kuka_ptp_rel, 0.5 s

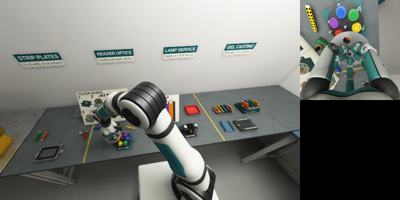R joints -48 32 104 0 44 -60, 416 398 965, 0 0 -100, -30 95 0, 19, tips 0 -18 146, 17 -5 146, 10 13 146, -11 14 146, -18 -5 146. Torso joints 738. Base. Head -8 45. Camera 22 178 1686, 70 -10 -71, -14 -99 0

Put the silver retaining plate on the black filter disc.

PTP_REL {A1 3.76, A2 -3.62, A3 8.87, A4 -0.18, A5 -5.27, A6 -10.10}
GRIP(3.8)
SET_ring({ring_x 0.9, ring_y 0.2, ring_z 0.0})
SET_little({little_x 1.0, little_y -1.2, little_z 0.0})
